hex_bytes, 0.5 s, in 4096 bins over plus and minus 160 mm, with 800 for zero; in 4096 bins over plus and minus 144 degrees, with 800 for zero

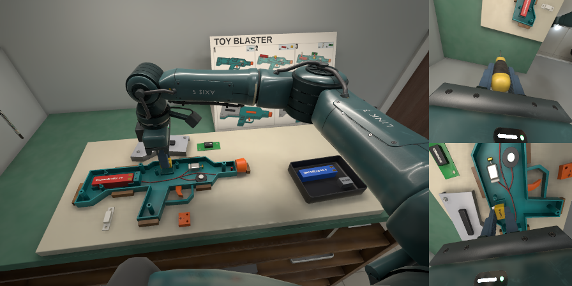R -126 391 356, 0 100 -1, 12 -1 -99, 19. L -443 160 353, 0 100 1, 12 1 -99, 29. Base. Head -19 43. Camera 460, 0 68 73, 100 0 0

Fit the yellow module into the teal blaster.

7FC807850800800800FF9800800800800800800FF2800800800800800
